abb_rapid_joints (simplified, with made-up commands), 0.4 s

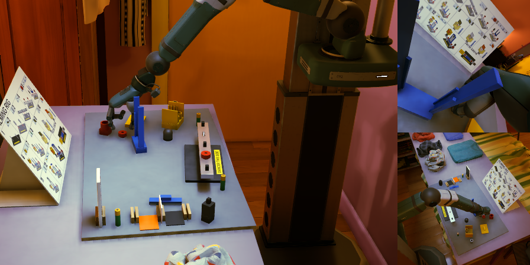R joints 91 64 78 1 0, 62 -685 51, 0 0 -100, -2 -100 0, 26, tips 15 19 124, 15 75 125, 6 43 74. Torso joints 715. Base. Camera 1711 -646 885, -88 11 -46, 11 99 4
MoveAbsJ [91.1,64.0,77.6,1.3,-0.1], v10, fine, tool0;
g_MoveTo 25.7;
Set_thumb [15.3,18.6,124.1];
Set_index [15.4,75.4,125.4];
Set_middle [6.1,43.2,74.4];
Set_torso [714.8];
Set_base [0.0,0.0,0.0];

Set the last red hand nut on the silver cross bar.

MoveAbsJ [91.1,66.8,76.3,-0.1,-0.1], v60, fine, tool0;
g_MoveTo 26.1;
Set_thumb [15.7,18.4,124.1];
Set_middle [6.0,43.2,74.6];
Set_base [0.1,0.0,0.0];
